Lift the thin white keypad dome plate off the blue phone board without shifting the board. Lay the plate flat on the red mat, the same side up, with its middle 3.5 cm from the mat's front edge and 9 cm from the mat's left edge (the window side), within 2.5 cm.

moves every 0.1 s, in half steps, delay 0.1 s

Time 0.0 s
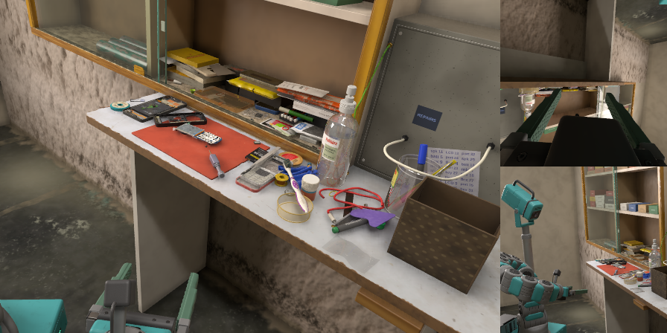C531 R481604349505525597400496506080e421565282

hold
R499492510498496496500
R499480522497490488500
R500468536493482480500
R499458550489474471500
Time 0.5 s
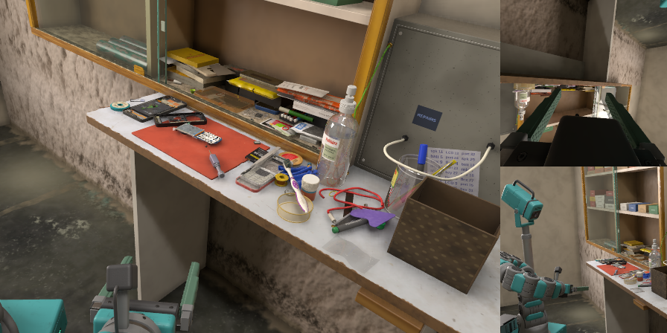C531 R481600353500528596400505499080e424562285

R499452562488470465500
R498450568488466459500
R500452572486462457500
R502456572486462457460
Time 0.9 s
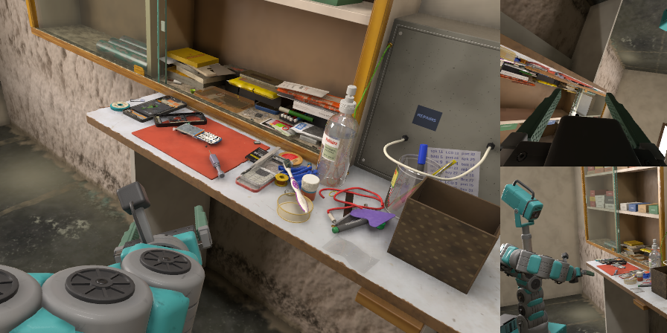C531 R481590366487538592407528475080e430554293

R502462572488464457460
R502470570488464457460
R502474570486462457460
R504478572486462457460
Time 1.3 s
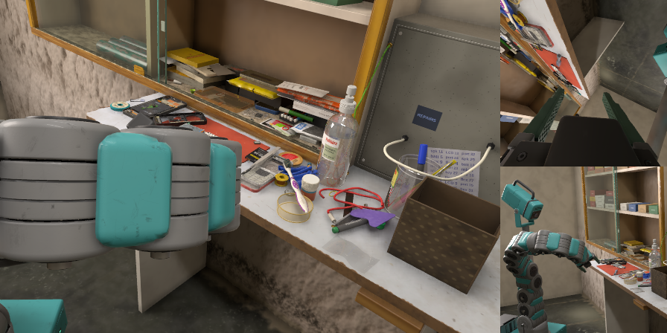C531 R482582383476556579436552443061e441540313

R506482570486464457460
R506490568486464457465
R506494568486464457500
R506496568488464457500
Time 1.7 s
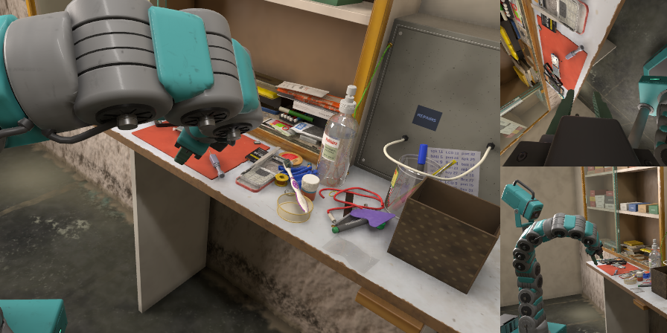C531 R483579397476571566469559425029e444533327

R506500568488462457500
R508502569486462457500
R508506569486464457500
R509510567488464457500
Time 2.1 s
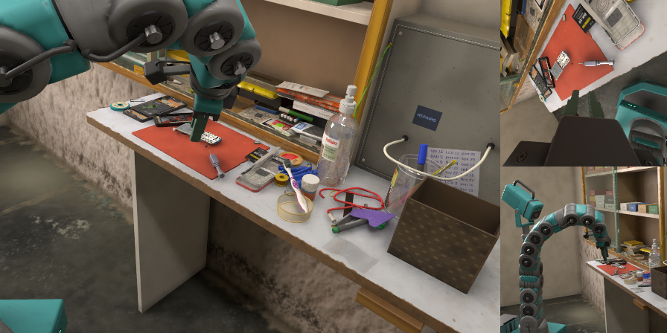C531 R485580412484584551512553416017e444528346

R511514567488464457500
R511518567486464457500
R513520567486464455500
R511524567486464457500
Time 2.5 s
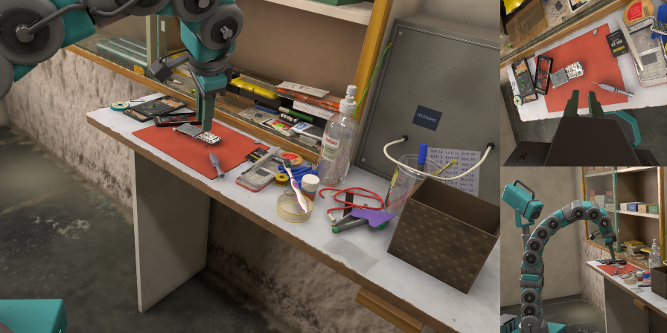C531 R488583428500592539550534420017e440525364

R511524563488466459500
R511524555490470463500
R510518545492476470500
R506514532493482478500
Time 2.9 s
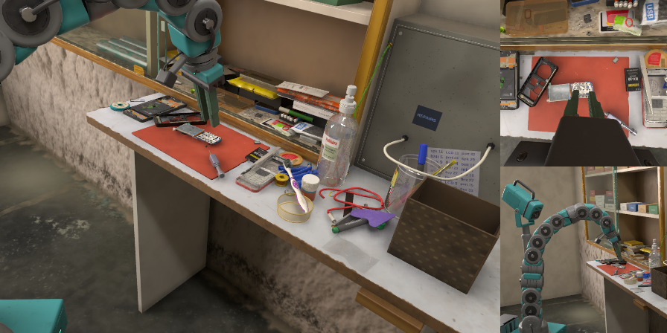C531 R490588442518593532575508435017e433526378

R505508518497490486500
R500504506500496494500
hold
hold
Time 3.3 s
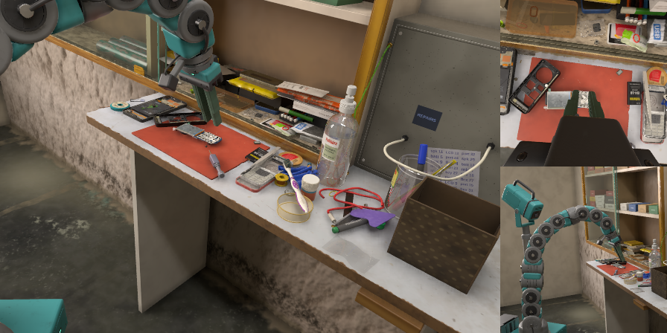C531 R491590446524592531580500440017e429528383

hold
R500498498
hold
R500498496
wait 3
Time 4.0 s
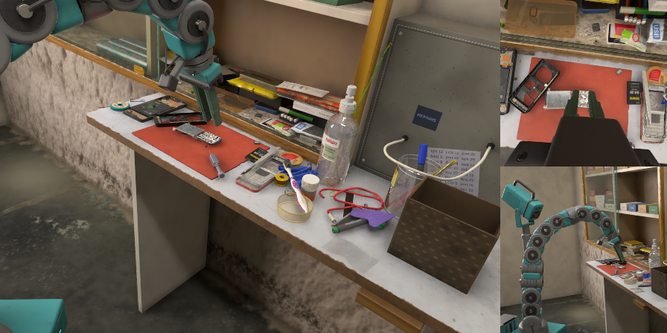C531 R491590445524592531580500440017e429527382

R500508498498506502500
R502518498498512502500
R502524500498512502500
R500524498496512502500
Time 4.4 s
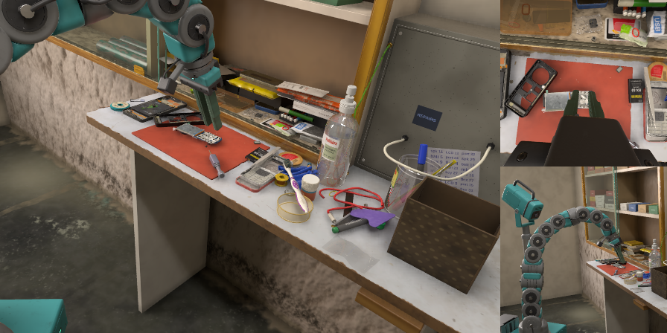C531 R491593445524593529576500435017e429528384

R500518498498508502500
R500510498
R500508498
R498506498
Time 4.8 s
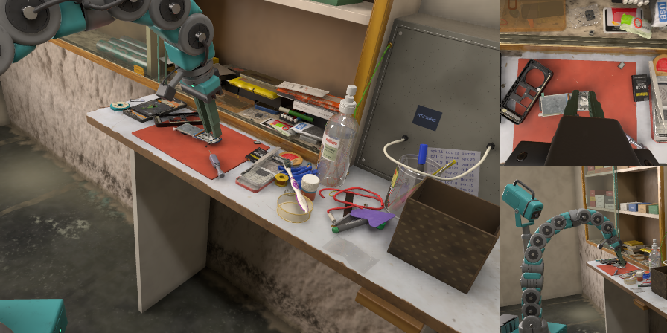C531 R492597445524593526573500432017e429529386

R498502496500494500500
R500502492500490500500
R503502488500488500500
R503502486500484500500
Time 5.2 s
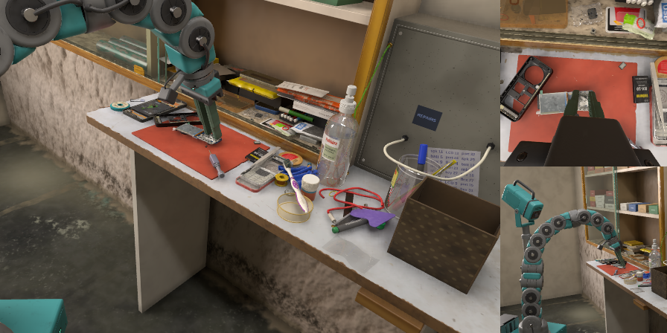C531 R492597445523593528577500436016e430529385

R503502488498484500500
R503502488498484500500
R503502488500486500500
R503500488500490502500
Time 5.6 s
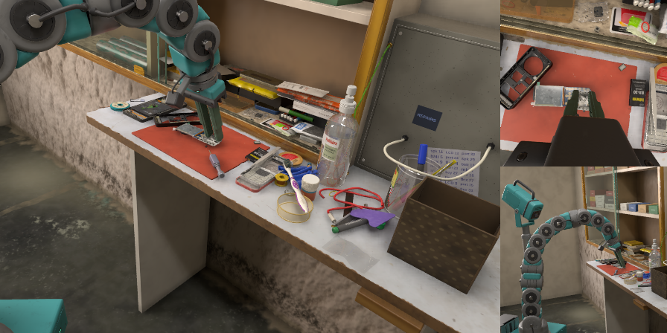C531 R492597442520593530584500445017e432529381

R502496492500494502500
R500492496500498500535
R496488496
R494490492
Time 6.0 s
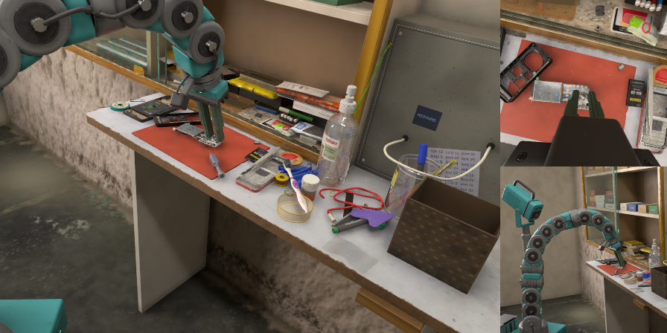C531 R492596441518593531586500449017e434529379

R491494488
R489498485
R489500485
R491500488
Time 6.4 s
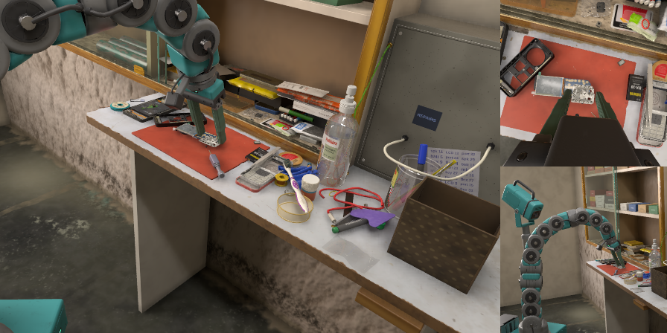C531 R491596439518593531586500448048e432528377

R494498492
hold
hold
hold
R498502498500502500500
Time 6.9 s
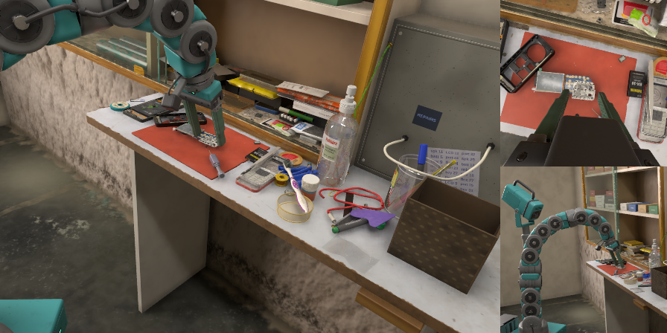C531 R490596438518593531586500448051e431528376

R500506496500504500500
R500506496500504500500
R498504498
hold
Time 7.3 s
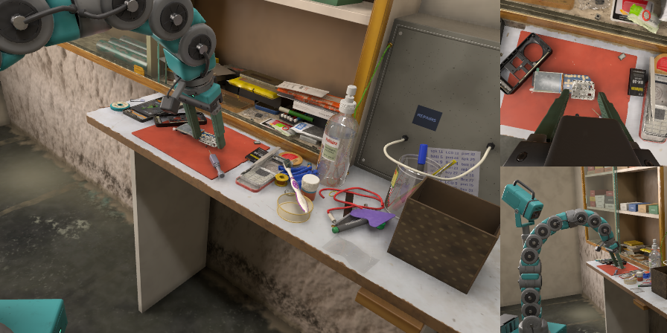C531 R490598437519593530584500446051e431528376

hold
R500498500500500500489
hold
hold
hold
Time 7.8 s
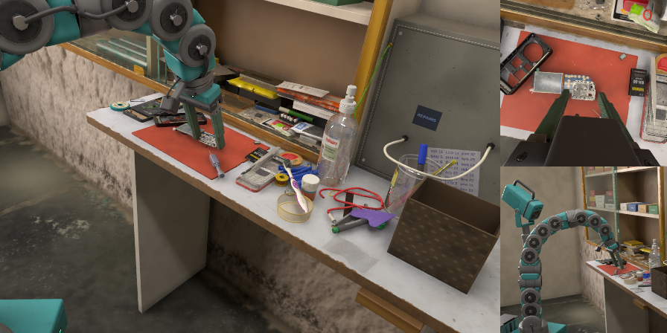C531 R490598437519594530584500446050e431528377

hold
R500498498500500500496
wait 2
R498494498
R498490498
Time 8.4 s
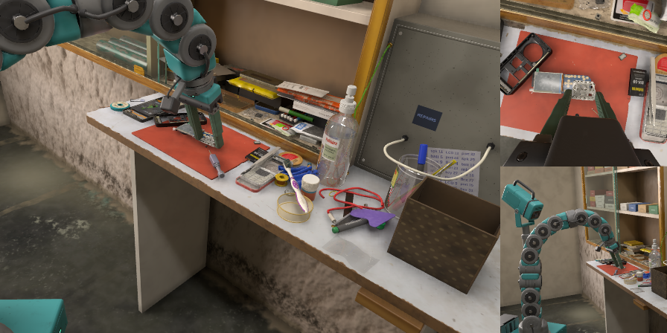C531 R490598437519594530584500446042e431528377

R496486498
R492482498500502500500
R484480497500504500500
R474484495498504502500
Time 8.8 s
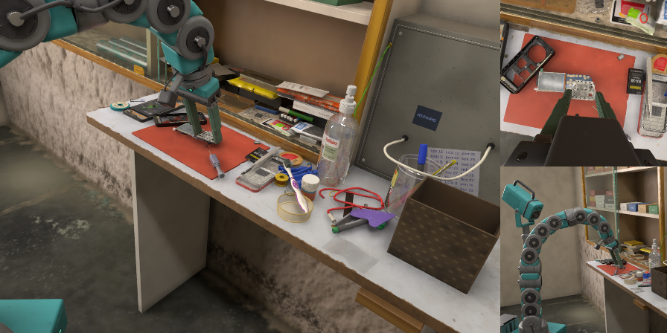C531 R489594437519594530584500445042e430527377

R458492492496506504500
R448498491496510504500
R446506491494510504500
R448512491496510504500
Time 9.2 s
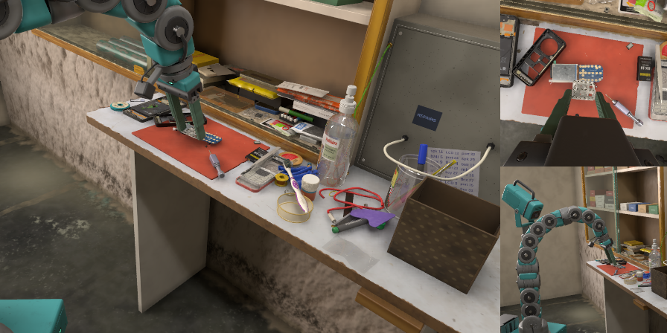C531 R479593436519595526580500441042e422526377

R458514492496508504500
R470514492496504504500
R482514497498502504500
R492508498500502502500
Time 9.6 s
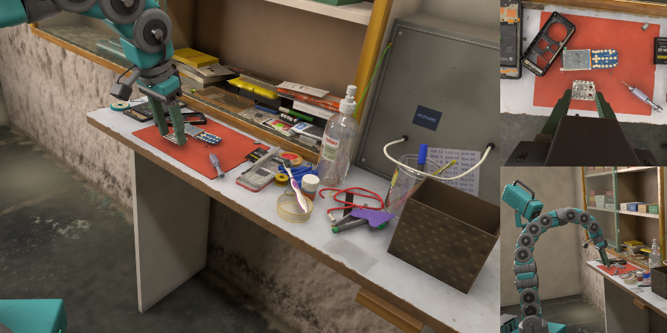C531 R471597435518596522577500437042e414527377

R498502498
R500500498
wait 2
R500502498
R500506498
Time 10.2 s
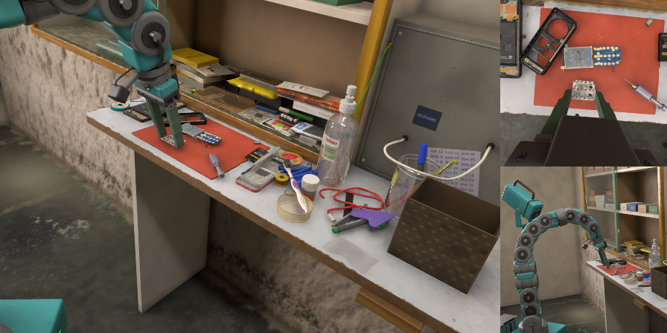C531 R471598435518596522577500436042e413527377

R500504500
R500502500500500498510
hold
R500500498500500500500
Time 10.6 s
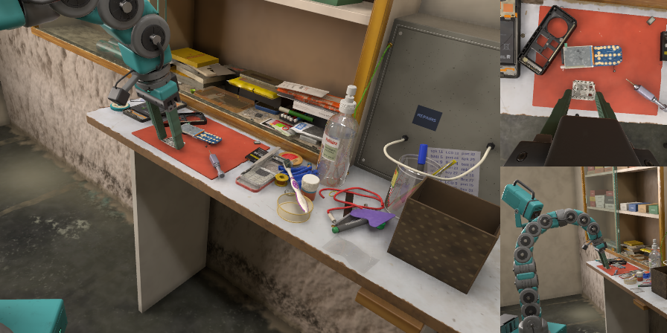C531 R470599435519596522577500436042e413527378

hold
hold
hold
hold
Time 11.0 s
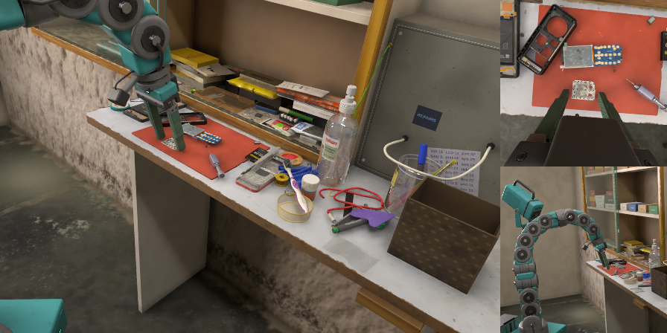C531 R470599435518596522577500436052e413527378

hold
R500488498500500500528
R500478498
R498466496504500498500
R493456490506500496500
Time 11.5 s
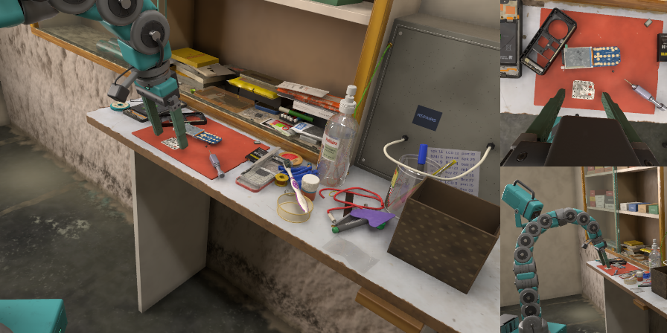C531 R471597435519596522577500436070e413527378

R487450483506500494500
R483450479508500492500
R483458481508500494500
R487470483506500496500
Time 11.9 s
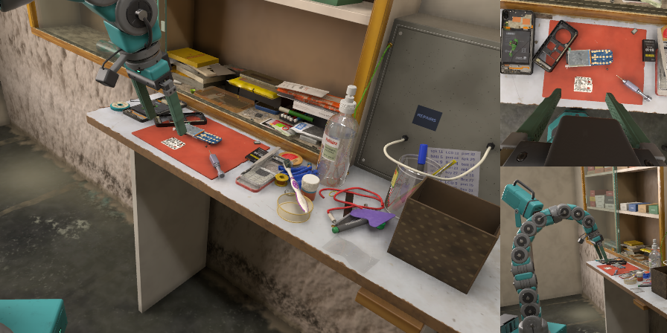C531 R468587432523593527577500436080e408524371

R495486490
R498494496
R500498500500500500500
hold
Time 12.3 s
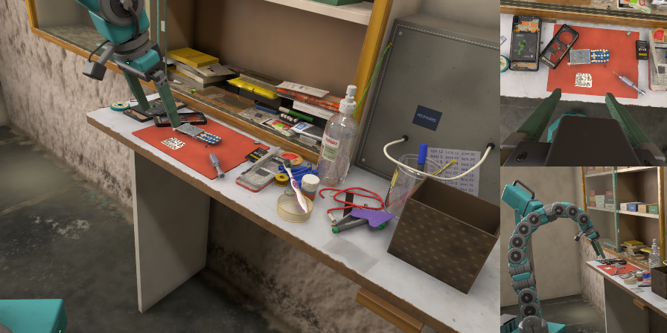C531 R466582429525592530577500436080e405523368

hold
hold
hold
hold
